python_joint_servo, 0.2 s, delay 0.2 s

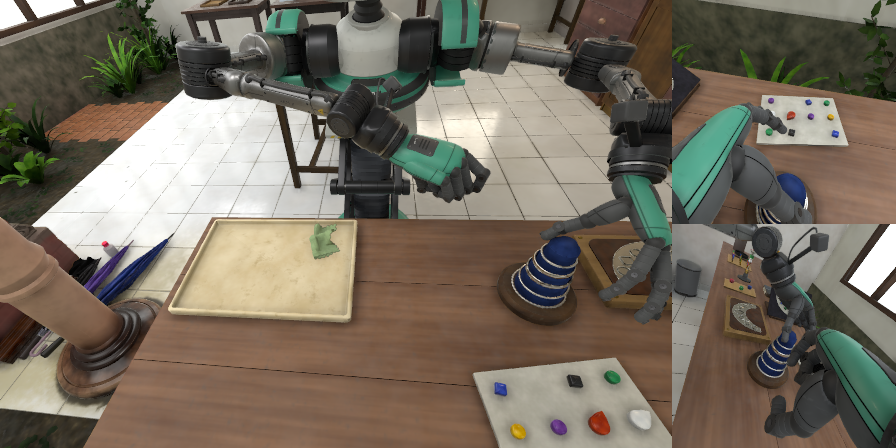R joints 116 21 -100 90 117 -29 -4, 526 159 165, -5 38 -92, 41 85 33, 25, tips 17 19 106, 16 75 108, 7 43 74, -10 40 66, -22 39 60. L joints 82 73 -63 96 78 -49 65, 646 324 132, 24 -59 -77, -89 -45 6, 96, tips 12 17 120, 21 -92 126, 4 -131 118, -15 -133 108, -36 -120 90. Torso joints 162. Base. Camera 951 39 515, -70 -14 -70, -11 99 -9
right.servo_j([2.030, 0.372, -1.737, 1.572, 2.037, -0.509, -0.066])
right.gripper.move(0.025)
right.move_thumb(0.017, 0.019, 0.106)
right.move_index(0.016, 0.075, 0.108)
right.move_middle(0.007, 0.043, 0.074)
right.move_ring(-0.010, 0.040, 0.066)
right.move_little(-0.022, 0.039, 0.060)
left.servo_j([1.433, 1.269, -1.099, 1.673, 1.364, -0.848, 1.135])
left.gripper.move(0.096)
left.move_thumb(0.012, 0.017, 0.120)
left.move_index(0.021, -0.092, 0.126)
left.move_middle(0.004, -0.131, 0.118)
left.move_ring(-0.015, -0.133, 0.108)
left.move_little(-0.036, -0.120, 0.090)
torso.move(0.162)
base.move(0.000, 0.000, 0.000)

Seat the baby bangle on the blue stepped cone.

right.move_thumb(0.016, 0.019, 0.107)
right.move_little(-0.021, 0.039, 0.059)
left.servo_j([1.437, 1.272, -1.095, 1.680, 1.364, -0.854, 1.138])
left.move_thumb(0.012, 0.015, 0.121)
left.move_index(0.021, -0.093, 0.126)
